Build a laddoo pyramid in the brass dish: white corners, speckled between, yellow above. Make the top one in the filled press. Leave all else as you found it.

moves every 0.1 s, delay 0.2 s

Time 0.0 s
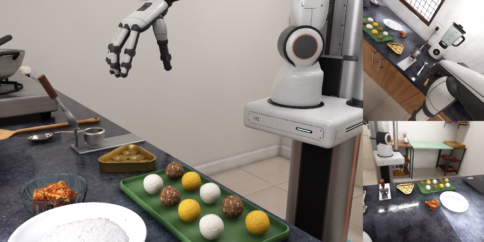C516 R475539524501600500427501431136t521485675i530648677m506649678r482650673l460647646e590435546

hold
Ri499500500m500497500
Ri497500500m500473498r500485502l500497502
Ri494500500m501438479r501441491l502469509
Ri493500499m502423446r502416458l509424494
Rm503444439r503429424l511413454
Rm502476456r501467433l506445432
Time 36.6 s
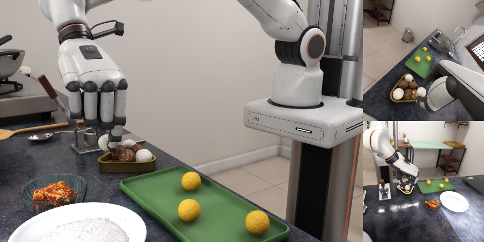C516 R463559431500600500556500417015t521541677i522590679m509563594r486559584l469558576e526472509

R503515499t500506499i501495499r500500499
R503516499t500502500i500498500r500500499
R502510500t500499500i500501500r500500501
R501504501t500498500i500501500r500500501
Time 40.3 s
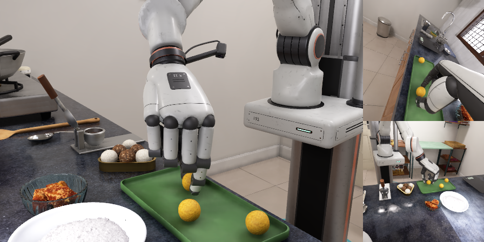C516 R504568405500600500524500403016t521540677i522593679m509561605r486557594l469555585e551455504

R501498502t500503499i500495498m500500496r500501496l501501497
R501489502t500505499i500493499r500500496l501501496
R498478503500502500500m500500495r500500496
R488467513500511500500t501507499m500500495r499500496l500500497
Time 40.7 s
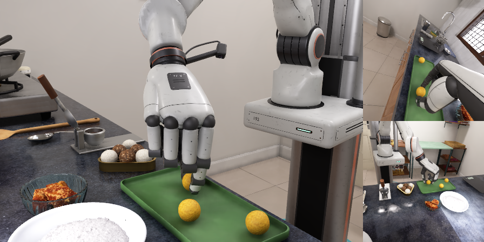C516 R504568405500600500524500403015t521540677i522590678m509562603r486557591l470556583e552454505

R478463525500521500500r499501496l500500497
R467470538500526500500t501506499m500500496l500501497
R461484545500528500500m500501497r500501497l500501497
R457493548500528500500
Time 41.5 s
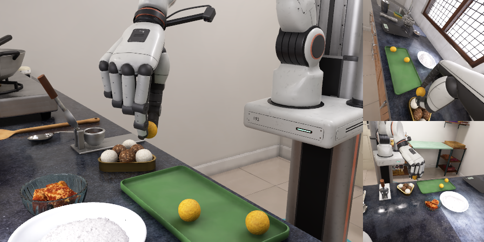C516 R480552431501600498464499407014t521541677i521590679m509563595r486559584l469558576e559443523

R498501503501502501500
hold
hold
R501505501501499501500
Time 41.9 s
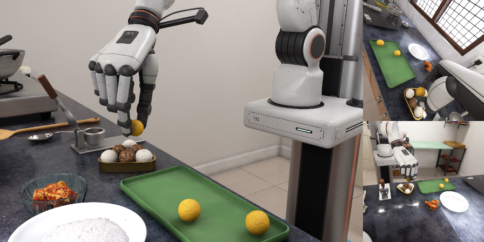C516 R476553434500600499456500410014t521541677i521590679m509562594r486559584l469558576e559443524

R501511501
R501515500
R500515500t500504499i501496499
R500512501t500501500i500499500
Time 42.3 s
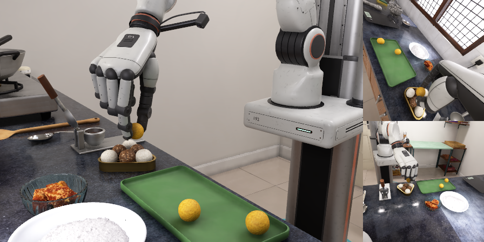C516 R476556434500600500456500410014t521541677i521590679m509562594r486559584l469558576e558444522

R500507502t500499500i500501500
R501502502t500499500
Rt500498500i499502500
Rt500498500i499503500
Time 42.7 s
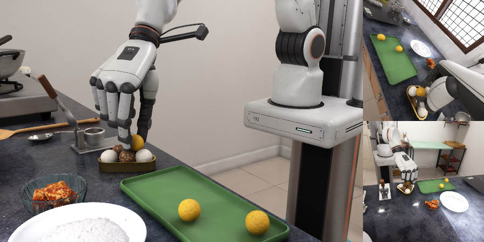C516 R476561434500600500456500410016t521540677i522591679m509562594r486559584l469558576e557444521

Rt500495500i499507500m500500502r500499502l500500501
Ri500506499m500500503r500499503l500499502
R500494500t500498499i500503499m500500503l500500504
R500487500m500500503r500500503l500501504
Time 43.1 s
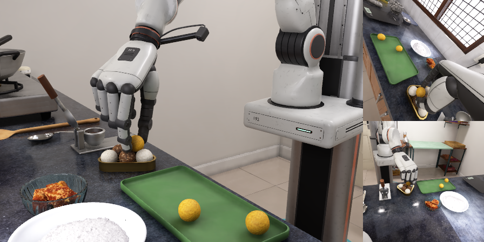C516 R476561434500600500456500410022t521536677i521596679m509562595r486559585l469557577e557444521

R505478492t500501500m500500503r500500503l500501504
R511473479500499500500m500500503r500500503
R517479465500498500500m500500503r500500503l501499502
R522493454500498500500m500500503r500500503
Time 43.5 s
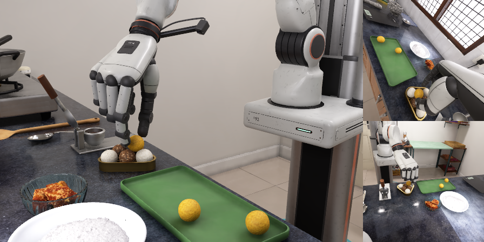C516 R478555432500600500457500410024t521535677i521598678m509562599r486558589l469558581e560443522

R526503449500498500500i500499500m500500503r500500503l501499501
R526505447500497500500m500500503r500499502l501499501
R526505448499497500500m499500503r500499502
R525504448m499500503l501499501
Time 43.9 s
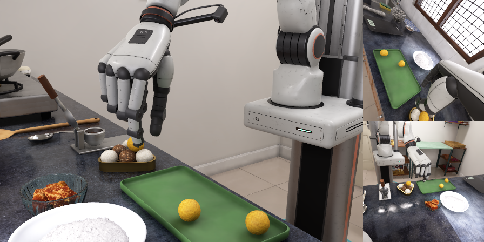C516 R487552412500600501459501409023t521535677i521598678m509562602r486558592l469557583e559447512

R525505450498498501500
R524507452498497500500
R518509463
R512509475499499500500
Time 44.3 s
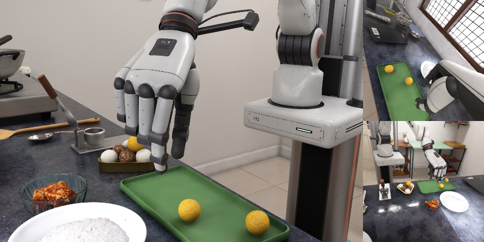C516 R498555389499600501463501407023t521535677i521598678m509561605r486557594l470556584e559454500

R506506489
R502501497
hold
hold
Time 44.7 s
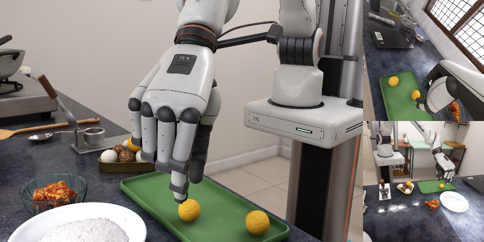C516 R502559379499600502464501407023t521535677i521598678m509561605r486557594l470556584e559457495

R500500502499500500500
R500505502
R499510502
R499516502499500499500
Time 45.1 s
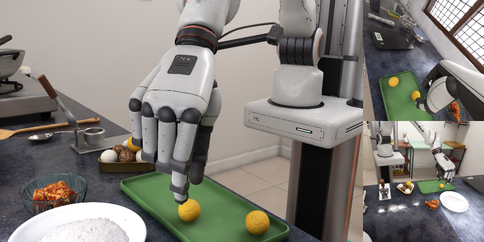C516 R502559379499600500464500407023t521535677i521598678m509561605r486557594l470556584e559457495

R500519501t500504500i500497500
R500515501t500506500i500495500
R500510501
R500504502t500505500i501494500
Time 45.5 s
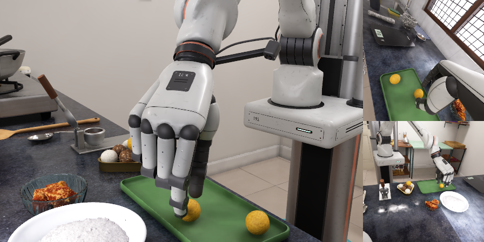C516 R502566380500600500464500407021t521537677i521597678m509561605r486557594l470556584e557459494

Rt500505500i501494500
Rt500501499i500498499
Rt500504498i500495498m500500498r500500498l500500498
R500498501t501505498m500500495r500500496l500500496
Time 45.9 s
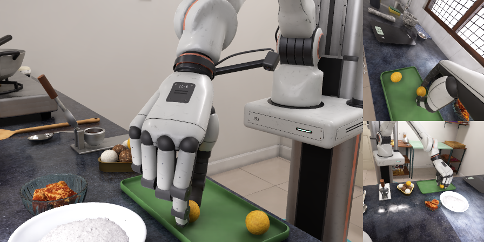C516 R502568380500600500464500407014t521542677i522593679m508561605r486557594l470556584e557460493

R500490501r500500496
R499480503m500500495r500500496l501501496
R492468513m500500496r500500496l501501496
R484463527500501500500t500505499m500500496r500501496
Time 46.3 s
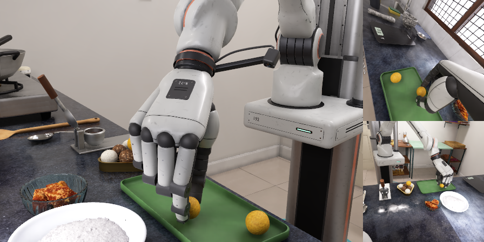C516 R502565380500600499464500407014t522542676i522592678m509562600r486557589l470556580e558458495

R475471541500502500500m500500496l500501497
R469486550500503500500m500501497r499501498
R466495554r499502498
R466495554501502499500
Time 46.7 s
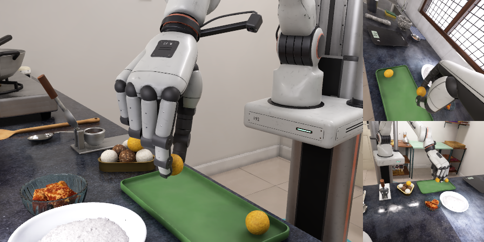C516 R492553395500600499461499408014t522542676i522592678m509562595r486558585l470557576e558451506

R466494555501503500500
R466495554
R468497552501502500500
R469499550
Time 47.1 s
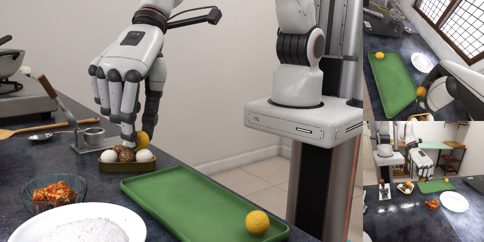C516 R478551418500600498459498409014t521542676i522592678m509563595r486559584l469558576e556447516

R478503536501502500500
R487506523
R495505511
hold
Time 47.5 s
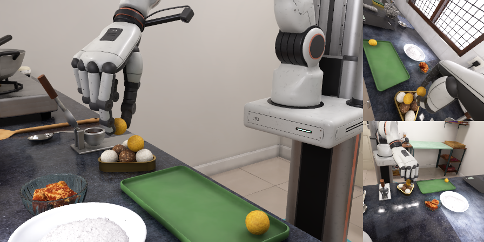C516 R468553433500600498456498410014t521542676i522592678m509563595r486559584l469558576e554446521

hold
hold
hold
R501505501501500500500
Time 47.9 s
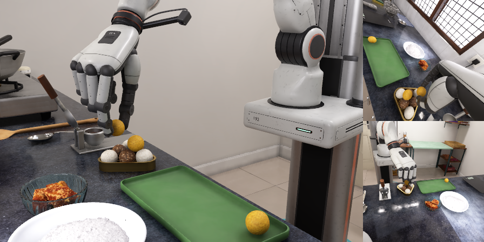C516 R467553434500600499456499410014t521542676i522592678m509563595r486559584l469558576e554446521

R502511501
R502515500
R502515500t500504499i500497499
R501511501500500500500t500501500i500499500
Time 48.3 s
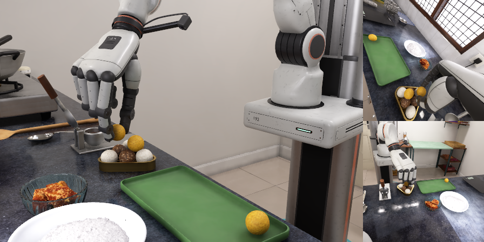C516 R468557434500600500456500410014t521542676i522592678m509563595r486559584l469558576e553447520

R501507501t500499500i500501500
Rt500498500i500501500
Rt500498500i500502500
Rt500498500i500503500
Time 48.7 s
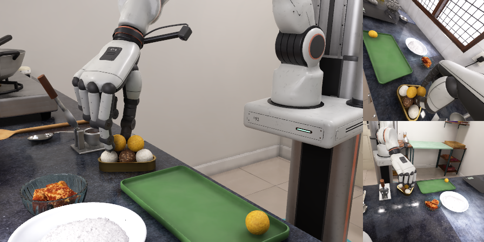C516 R468561434500600500456500410016t521540676i522593678m509563595r486559584l469558576e552447519

R500499501t500497500m500500501r500500501
Rt500497500m500500503r500498504l500499502
R500496501t500497500r500498507
R501488501i499501500m500500503r500499507l500499502
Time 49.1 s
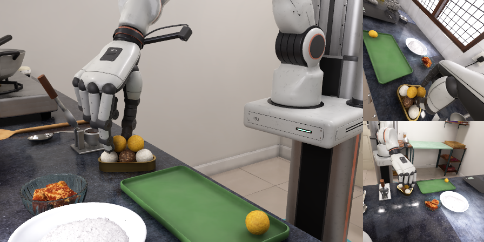C516 R468561434500600500456500410021t521537676i522596678m509563596r486558585l469557576e552447519

R506479496m500500503l500500502
R515472485m500500503r500500503l500500502
R525476473500499500500m500500503r500500502l501500502
R534489464500498500500m500500503l501500502
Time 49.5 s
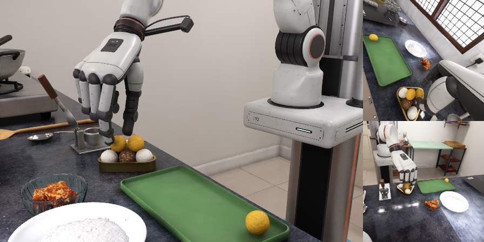C516 R471554431500600500456500410023t521536676i521598678m509562599r486557592l469557579e555445521

R538500459500498500500m500500503l501500502
R540503457500498499500m500500503l500500502
R540503458m500500503l500500503
R540503459499498500500m500500503
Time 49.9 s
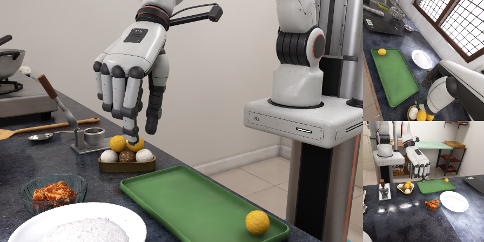C516 R486552414500600501459501409023t521536676i521598678m509562603r486557594l469556582e560446515

R540503458l501499502
R540503458499498500500
R541502457
R540502458499498500500
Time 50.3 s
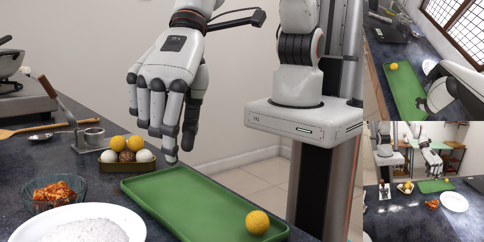C516 R503553396500600501461501408023t521536676i521598678m509562605r486557594l470556585e563448507

R539503459
R536506461499499500500
R531507467499499499500
R521508480499499499500
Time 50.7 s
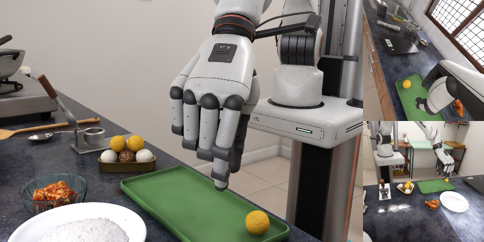C516 R520556377500600501463501407023t521536676i521598678m509562605r486557594l470555585e567453497

R511506490498499500500
hold
hold
R499499502
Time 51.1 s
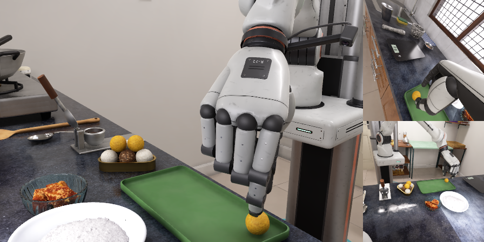C516 R527559371500600501464500407023t521536676i521598678m509562605r486557594l470555585e568455493

hold
R500501501
R499506502
R499513503
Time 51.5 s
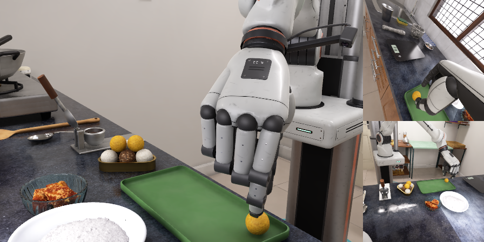C516 R526559371500600500464500407023t521536676i521598678m509562605r486557594l470555585e568455493

R499518503
R499518502t500504500i500495500
R500514501
R500507501t500504500i500495500
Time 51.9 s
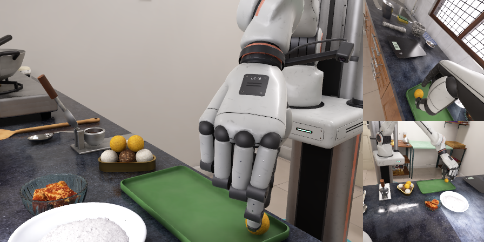C516 R526566371500600500464500407022t521536676i521597678m509562605r486557594l470555585e567457491

Rt500503500i500495500
R500499501t500503500i500495500
Rt500499500i500499500
Rt500503499i500497499m500500499r500500499l500500499
R500495502t500504499i500496499m500499495r500500496l501500496
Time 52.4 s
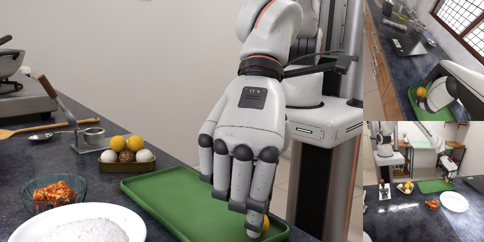C516 R526568371500600500464500407015t521540677i522592679m509562605r486557594l470555585e567458490

R500487502t501506499i501495499
R496475506500503500500m500500495r500500496l501501496
R488466516500510500500m500500495r500500496l500501496
R479467529500517500500t500505499i500495499r500500496
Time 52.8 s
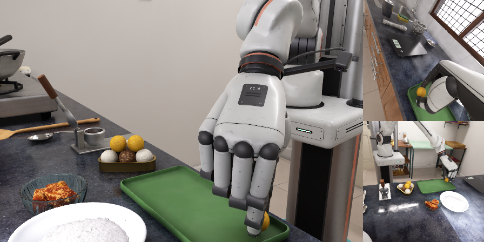C516 R526565371500600500463500407014t521541676i522591678m509561601r486557590l470556581e568456493

R471479541500520500500m500500496r500501497l500501497
R465492547501521500500
R462497550501521500500m500501498r499502498
R462496551501521500500
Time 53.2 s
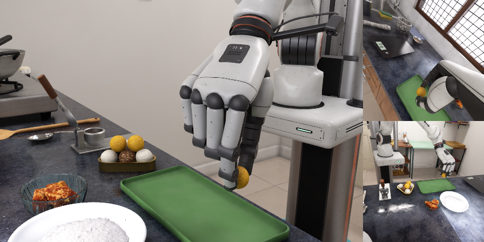C516 R516554385500600499441499419014t521541676i522591678m509562596r486557586l470557577e569448504

R463496551501521500500
R463496550502521500500
R463497550502521500500
R462496551502522501500
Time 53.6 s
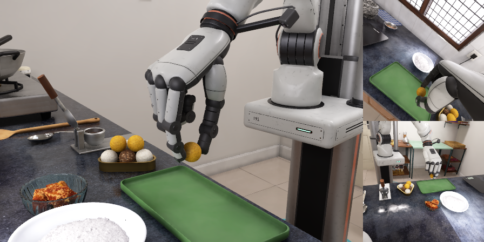C516 R500552405501600498419500441014t521541676i522591678m510562595r486559584l469557576e569444513

R463497550501522501500
R463497550501521501500
R465500548502520500500
R470502541502518500500
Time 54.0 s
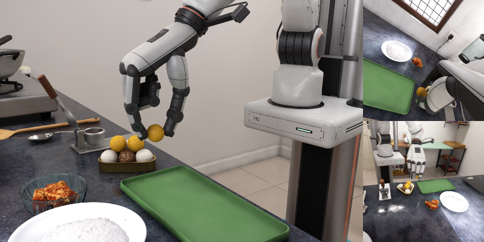C516 R483551426501600498405500470014t521541676i522591678m510562595r486559584l469557576e568442519

R480506528501513501500
R489506516501507501500
R496504508
hold
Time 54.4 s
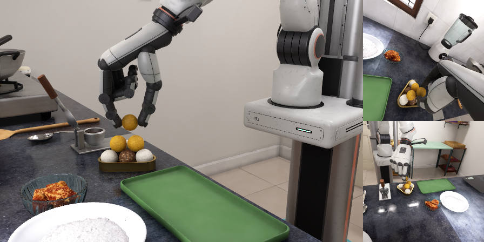C516 R472552441500600498400500492014t521541676i522591678m510562595r486559584l469557576e565442520

hold
R501500500501500500500
hold
R501499501
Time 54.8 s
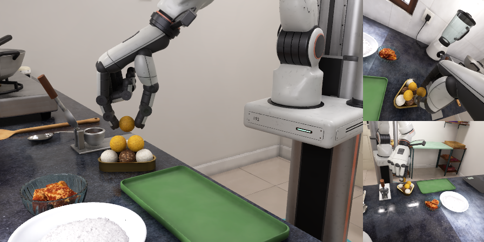C516 R471553442500600499400500493014t521541676i522591678m510562595r486559584l469557576e565442519

R501501501
R501506501
R501512501
R501514501
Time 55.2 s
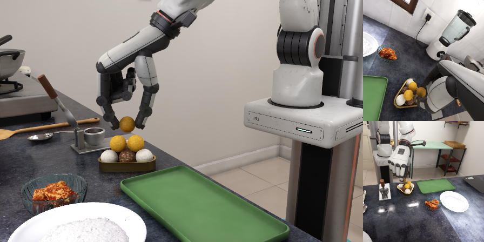C516 R472554442500600500400500493014t521541676i522591678m510562595r486559584l469557576e565443519

R501513501t500503499i500497499
R500509501t500501500i500499500
R500504501500500501500t500499500i500501500
Rt500498500i500502500
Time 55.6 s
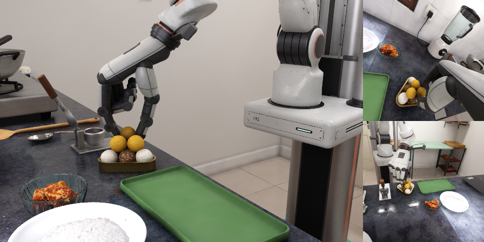C516 R472560442501600500400501493015t521541676i521591678m510562595r486559584l469557576e563444517

R501499501t500498500i500502500
Rt500497500i500503500
Rt500497500i500505500m500500503r500500503l500499502
Rm499499507r500501504l500498505
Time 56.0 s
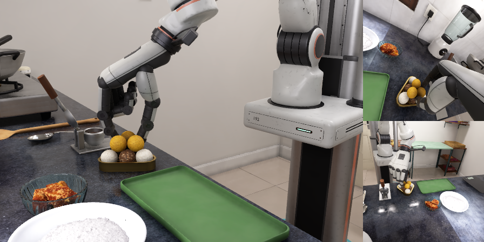C516 R472561442500600500400500493018t521539676i522593678m510562595r486559584l469557576e563444517

Rm499499507r500500505l501499506
R500496501m499500507l501499505
R500488501m500500503r500500503
R497476501502498501500m500501503r500500503l500500502
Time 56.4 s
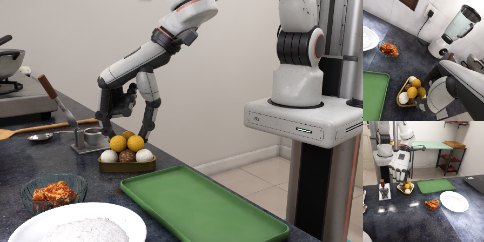C516 R472561442500600500400500493022t521536676i522598678m509561601r486559589l469556582e563444517

R488463500508493504500
R476457499514489506500r500499502
R464458499517486507500m500500501
R456464500519485508500r500499501
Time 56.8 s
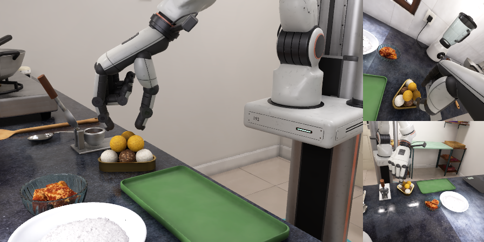C516 R468549442495600508401496486023t521536676i522598678m509562605r486559592l469556584e564443518

R454467501519484509500r500499501
R454467501518484509500
R455468502517485509500
R459474502515487508500
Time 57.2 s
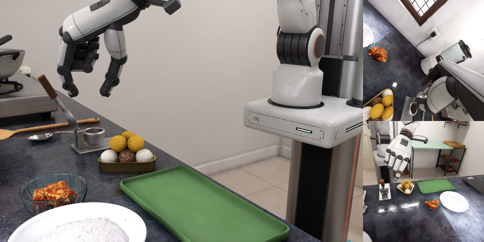C516 R448533443480593532408493463023t521536676i522598678m509562605r486557594l469556584e557448512

R471485502511490506500
R482493502506494504500
R493497501502497503500
hold
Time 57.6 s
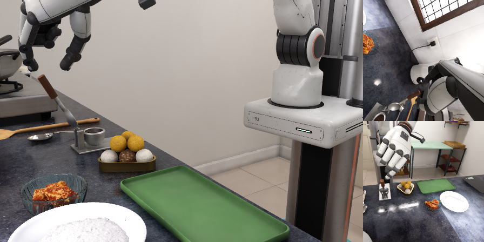C516 R432524444466583545416495446023t521536676i522598678m509562605r486557594l469556584e551452509

hold
hold
hold
hold
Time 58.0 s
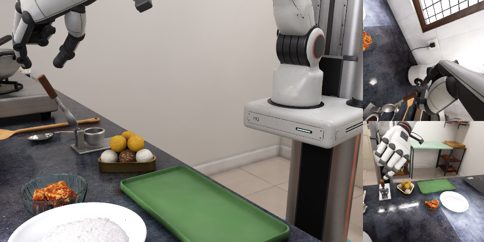C516 R431523444464582545417494445023t521536676i522598678m509562605r486557594l469556584e552452509

R501500500
hold
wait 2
R500506505
R499514509
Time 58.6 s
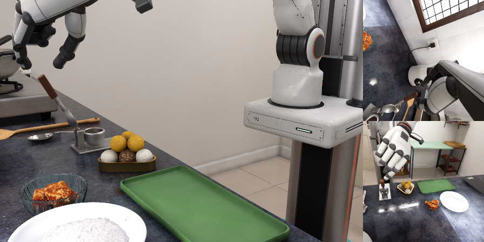C516 R431523444464582545417494445023t521536676i522598678m509562605r486557594l469556584e552452509

R499521512500501499500
R499522512
R501516510
R504507508499500501500
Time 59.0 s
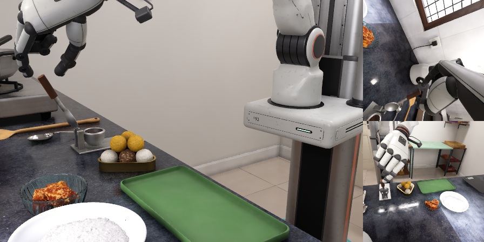C516 R431530447465582545416494445023t521536676i522598678m509562605r486557594l469556584e551452510

R509498508498500503500
R513495510498500504500
R516493511497500504500
R517495512497501504500
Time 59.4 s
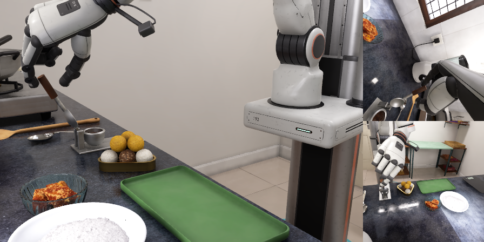C516 R433533450462582544417491445023t521536676i522598678m509562605r486557594l469556584e555448513

R518496513496502504500
R520497515495504504500
R521499518491511504500
R521502521487517504500
